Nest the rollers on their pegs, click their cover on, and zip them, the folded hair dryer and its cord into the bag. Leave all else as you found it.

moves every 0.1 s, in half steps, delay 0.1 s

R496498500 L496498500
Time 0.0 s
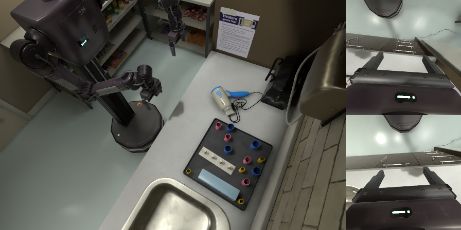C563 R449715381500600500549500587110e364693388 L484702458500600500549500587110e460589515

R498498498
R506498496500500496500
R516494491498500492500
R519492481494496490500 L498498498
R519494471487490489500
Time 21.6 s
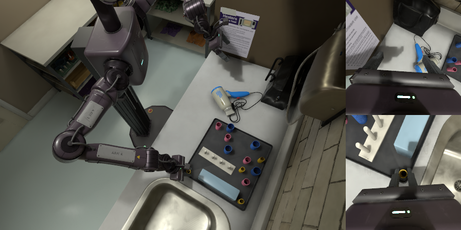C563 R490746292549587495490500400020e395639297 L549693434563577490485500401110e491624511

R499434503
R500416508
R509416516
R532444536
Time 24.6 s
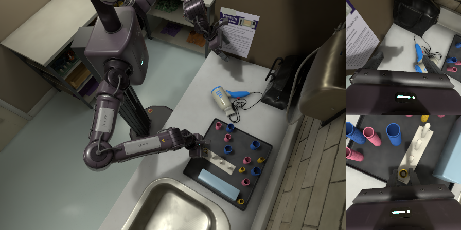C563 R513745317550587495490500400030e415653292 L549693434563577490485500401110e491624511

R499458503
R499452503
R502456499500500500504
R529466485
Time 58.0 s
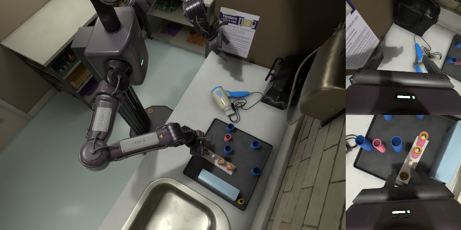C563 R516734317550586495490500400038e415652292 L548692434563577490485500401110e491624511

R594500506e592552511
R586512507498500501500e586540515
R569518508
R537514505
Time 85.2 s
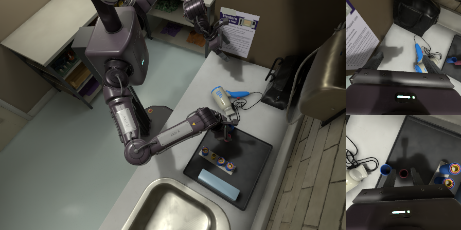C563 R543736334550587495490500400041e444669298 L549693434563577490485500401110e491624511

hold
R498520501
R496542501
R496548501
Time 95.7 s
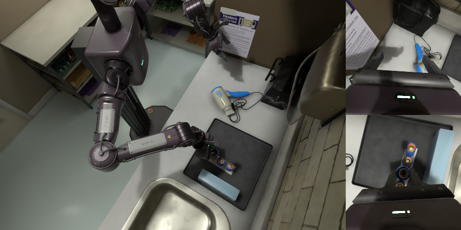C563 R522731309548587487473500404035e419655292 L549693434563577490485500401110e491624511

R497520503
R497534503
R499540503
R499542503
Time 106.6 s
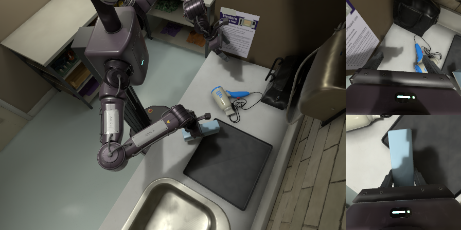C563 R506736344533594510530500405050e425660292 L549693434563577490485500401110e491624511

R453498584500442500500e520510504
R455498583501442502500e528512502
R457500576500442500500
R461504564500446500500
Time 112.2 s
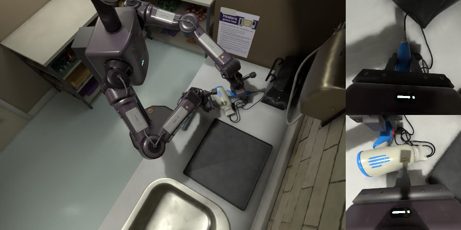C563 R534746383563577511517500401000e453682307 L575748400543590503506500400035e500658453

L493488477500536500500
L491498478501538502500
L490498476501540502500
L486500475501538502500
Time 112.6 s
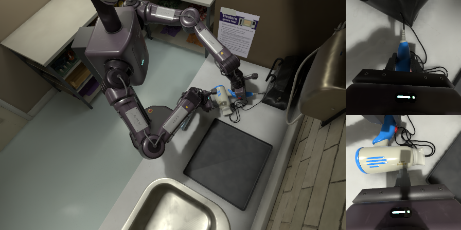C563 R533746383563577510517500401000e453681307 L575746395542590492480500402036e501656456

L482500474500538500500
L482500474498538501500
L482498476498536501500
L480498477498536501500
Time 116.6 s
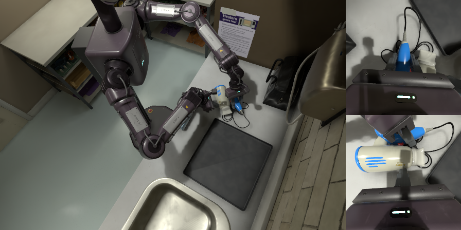C563 R534746383563577510517500401000e453681307 L561746380514591460405500467035e502651459

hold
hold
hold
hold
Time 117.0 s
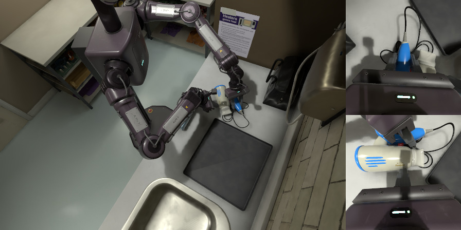C563 R534746383563577510517500401000e453681307 L561746380514591460405501468035e502651459

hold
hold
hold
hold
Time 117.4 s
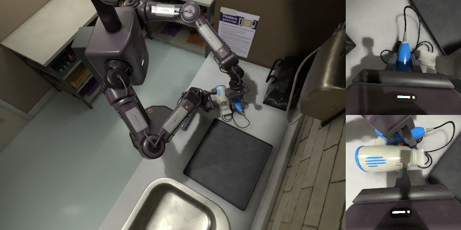C563 R534746383563577510517500401000e453681307 L561746380514591460405500468035e502651459

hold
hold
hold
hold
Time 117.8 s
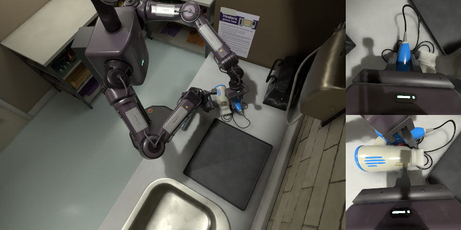C563 R534746383563577510517500401000e453681307 L561746380514591460405500468035e502651459

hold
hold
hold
R479486498 L495496516
R458472494 L494494533
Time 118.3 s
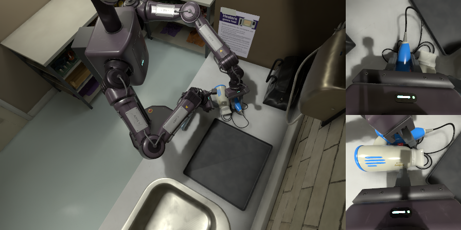C563 R534746383563577510517500401000e453681307 L561746380514591460405500468035e502651459

R448466487501496497500 L500492552
R453462477501492496500 L498492561
R464454457503482495500 L498494568
R475444439503472491500 L499500571
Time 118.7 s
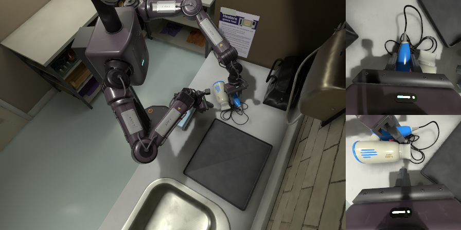C563 R525739379564576513519500402000e445676301 L560745389513590459405500468035e504648469

R478438429505468488500 L502496573
R477438432505466488500 L494498567
R478442438503470489500 L499498565
R481452447503476491500 L499502559499500504500
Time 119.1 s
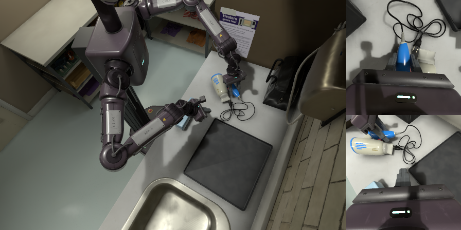C563 R519724363565569532544500410000e417654292 L561745405514591460406500467035e504645484

R490472469503484495500 L500510546497502511500
L505510536496500514511
L503510522500500508500
hold
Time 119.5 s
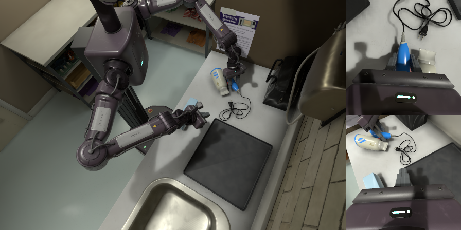C563 R517720357564567539552500415000e412650292 L561747414509591459406494467035e504646488

R494498502
hold
hold
L497496505
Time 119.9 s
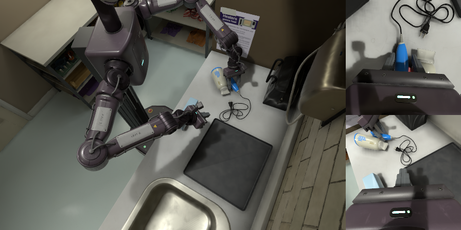C563 R517720357564567539552500414000e411650292 L561747414508591459406493467045e504646488

L496478514
L491458519
L489444518500498500500
L487444510499492498500
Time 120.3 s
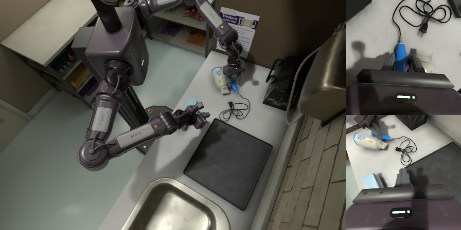C563 R517720357563567539552500414000e412650292 L561742417508591459406493467045e503643491

L492444496496474493500
L496446487493456490500
L495444478492450488500
L492440475491448486500
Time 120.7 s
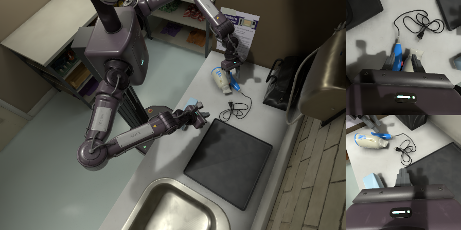C563 R517720357564567539552500414000e411650292 L559729415523589460416497446046e500636499

L492438473491448486500
L492438475493446485500
L491440478494446487500
L491440478492448488500
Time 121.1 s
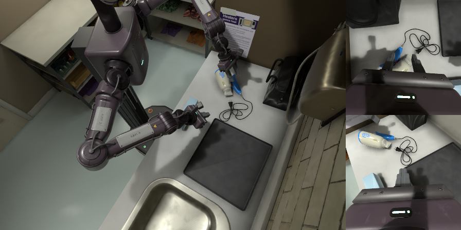C563 R517720357564567539552500414000e411650292 L558717410544584467440501420046e500633498

L492444480492452488500
L493452483495460489500
L495470491498476492500
hold
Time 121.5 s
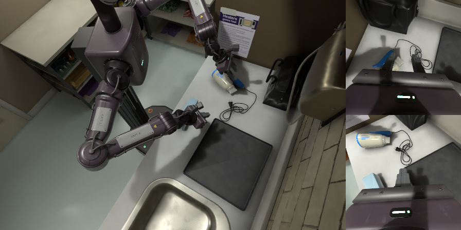C563 R517720357564567539552500414000e412650292 L557705405561577482471500404046e500628487

L497498505500498500500
hold
hold
hold
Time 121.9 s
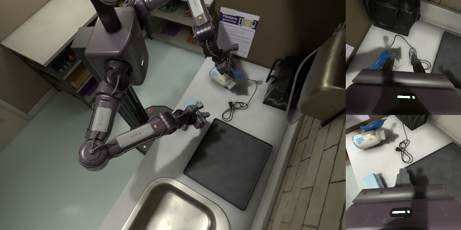C563 R517720358564567539552500414000e412650292 L557704405562577484476500403046e500628486

hold
R498500501
R498500501
hold
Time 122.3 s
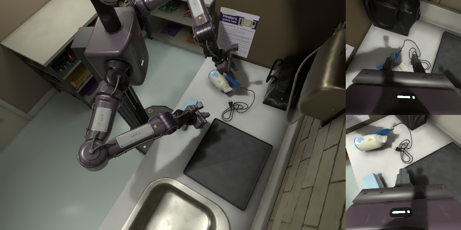C563 R517720357564567539552500414000e412650292 L557704405562577484475500403046e500628485

hold
hold
hold
hold
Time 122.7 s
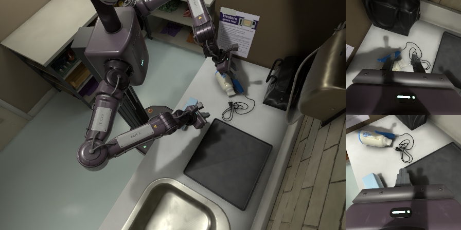C563 R517720357564567539552500414000e412650292 L557704405562577484475500403046e500628485

hold
hold
hold
hold
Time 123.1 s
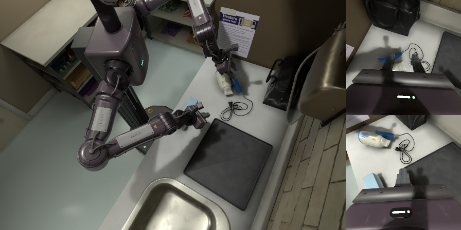C563 R517720357564567539552500414000e412650292 L557704405562577484475500403046e500628485

hold
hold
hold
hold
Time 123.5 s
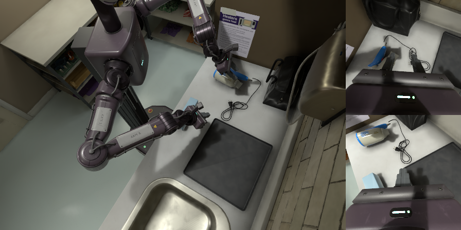C563 R517720357564567539552500414000e412650292 L557704405562577484475500403046e500628485

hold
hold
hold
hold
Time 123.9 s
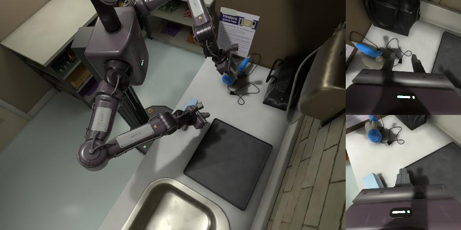C563 R517720357564567539552500414000e412650292 L557704405562577484475500403046e500628485

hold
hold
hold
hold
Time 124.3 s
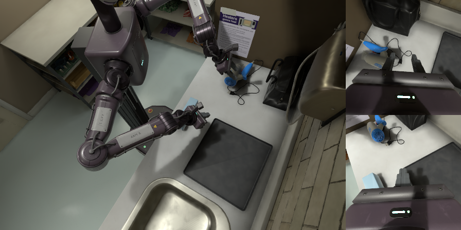C563 R517720357564567539552500414000e412650292 L557704405562577484475500403046e500628485

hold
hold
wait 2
B500498495
B500494485
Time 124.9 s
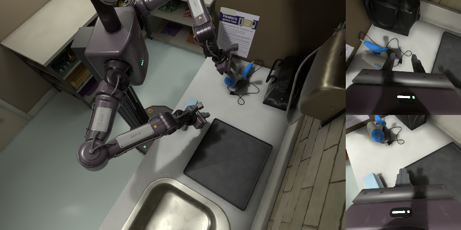C563 R517720357564567538552500414000e412650292 L557704405562577484475500403046e500628485

B499489471
B498485457
B497481446
B497477437
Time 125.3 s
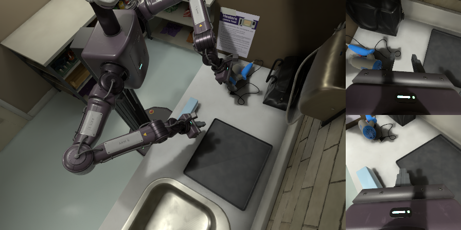C563 R509720341567567532543500410000e400650288 L553704385560577478465500406046e504628473

B497474432
B497473428
B496474427
B496475429
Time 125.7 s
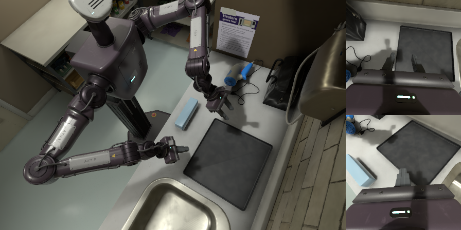C563 R486720310572567517523500403000e369650282 L538704343554577466447500415046e509628442

B497477435
B497479443
B498483453
B499487465
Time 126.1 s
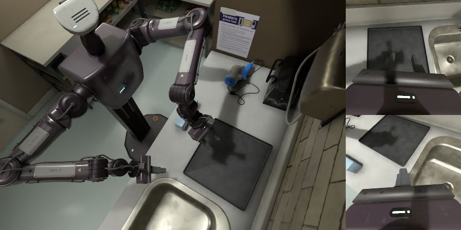C563 R460720288574567503504500400000e339650282 L517704311547577456431500427046e508628411

B499492478
hold
hold
R500498506
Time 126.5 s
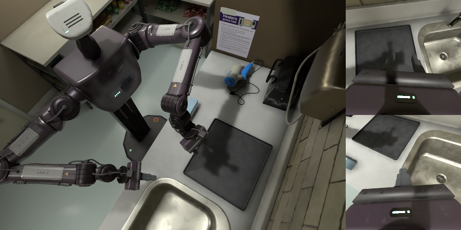C563 R452720282574567499498500400000e328651284 L510704302545577454428500431046e506628400

hold
hold
hold
hold
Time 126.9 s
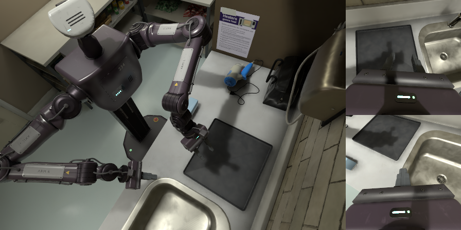C563 R452720283574567499498500400000e328650284 L511704302544577454428500431046e506628400

hold
hold
R500498503 E503500
E521498
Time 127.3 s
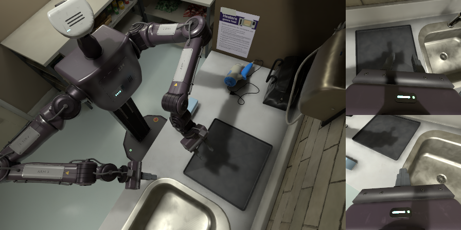C563 R452720283574567499499500400000e328650284 L511704302544577454428500431046e506628400

E551497
E583495
E602494
E602494
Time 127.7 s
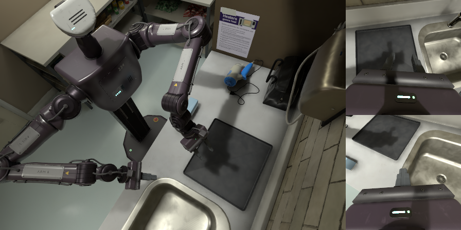C563 R452720282574567499499500400000e328650284 L511704302544577454428500431046e506628400

E580495
hold
hold
hold
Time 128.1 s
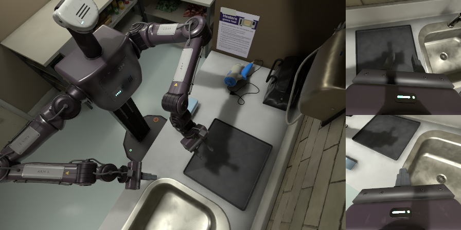C563 R452720283574567499499500400000e328650284 L511704302544577454428500431046e506628400

L499498502
hold
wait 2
R509496508502490493540 L533506528498488494480
R516494512504480486540 L568514553497474490500
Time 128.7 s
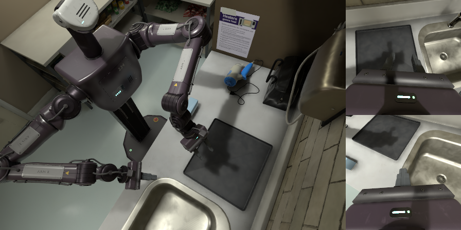C563 R452720282574567499498500400000e328650284 L511704302544577454428500431046e506628400

R521492515506474484540 L583516563497470489500
R523492514507472481540 L585516562497470489500
R521492515507472481540 L583516563498468488500
R519492515505474482540 L583516563498468488500e507510508
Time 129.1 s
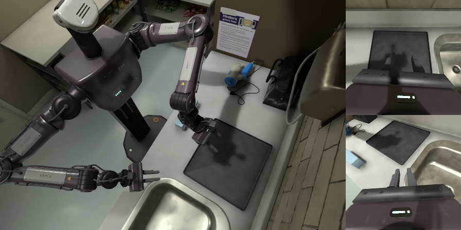C563 R457719285581556518519504402033e330653282 L530708316561571465446504416030e509631406

R519492513505474482540 L581516563497470488500e507508508
R519492515507474481540 L582516565496468487500
R521490515507474481540 L582516565498468486500
R520490513507472481500 L582516565498470488500
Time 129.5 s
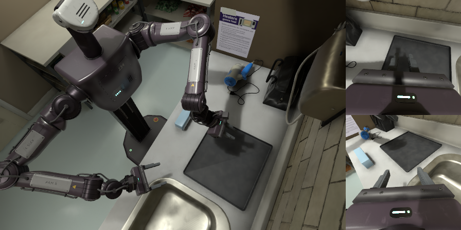C563 R461717288582543537539504408091e335657279 L548712329574564480468506405026e511634408

R519490513507472481500 L580514564497470489500
R517492514505474482500 L580516566497468489500
R517492514506476484500 L578514564498468488500
R514492512506478486500 L578516566498470486500e500524487
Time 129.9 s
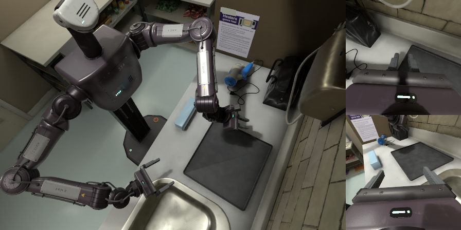C563 R465716290579531553556502417109e340662277 L564715341581558495489506401026e512637409

R507494508503486491500 L578516564496470487500
R502498506 L578514564497468489500
R499498504 L576514565497470489500
L576514565497470489500
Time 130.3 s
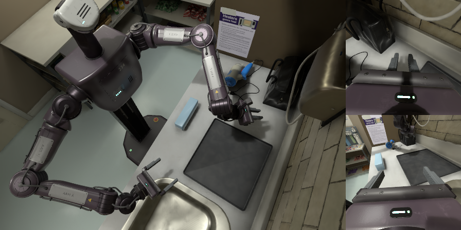C563 R467715291574524563564500424109e345666275 L581719355585550514513505401026e513643408

L573514564497470489500
L565514558498474488500e491554478
L538508537500484492500e496542487
L510502514e498520492
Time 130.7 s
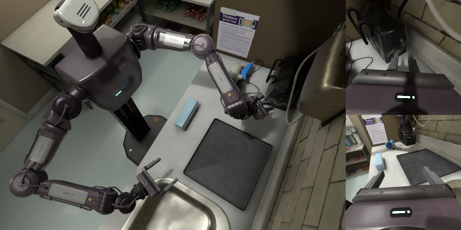C563 R467715291574524562564500423109e345666275 L599723369584542533537501407026e512654404

hold
L496498501
L501500504
L516510512
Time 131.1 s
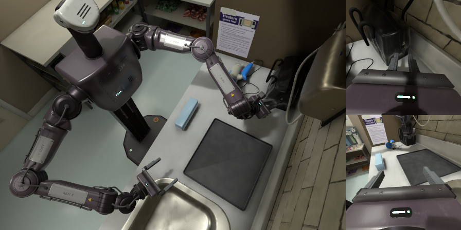C563 R467715291574524562564500423109e345666275 L599723370584542534537500407026e512655404

L529518519
L533520521
L530516518
L524514516
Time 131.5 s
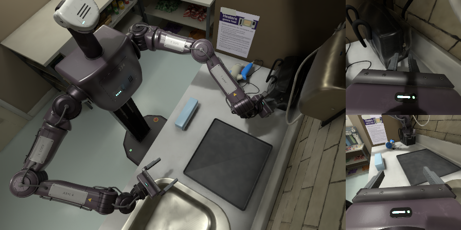C563 R467715291574524562564500423109e345666275 L605726372584542534537500407026e512657404

L519510513498500501474
L511504509
hold
hold
